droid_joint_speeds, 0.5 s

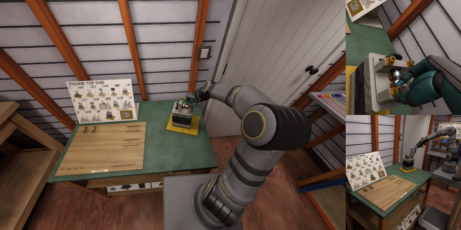R joints 44 17 43 108 18 29 -47, 524 21 226, 1 1 -100, 88 47 1, 0, tips 7 31 104, 16 49 104, 6 38 63. Torso joints 577. Base. Camera 17 154 746, 65 -4 -76, -6 -100 0

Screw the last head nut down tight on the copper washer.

[0.00, 0.00, 0.00, 0.00, 0.00, 0.00, 0.00, 0.91, -0.023, -0.026, 0.005, 0.010, 0.024, 0.007, 0.000, 0.000, 0.000, 0.000, 0.000, 0.000, 0.000]
